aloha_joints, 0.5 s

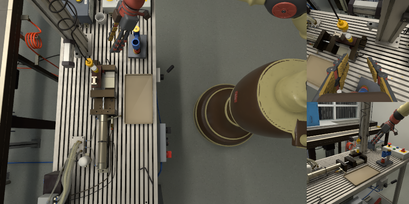R joints 17 32 24 64 40 48 -69, 829 -101 185, 41 37 -83, 50 -86 -13, 51. Torso joints 246. Camera 610 251 985, 2 -15 -99, -99 -14 0
[0.292, 0.565, 0.427, 1.110, 0.700, 0.830, -1.210, 0.38, 0.246]

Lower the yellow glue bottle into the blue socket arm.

[0.281, 0.529, 0.590, 1.065, 1.186, 0.798, -1.799, 0.38, 0.246]
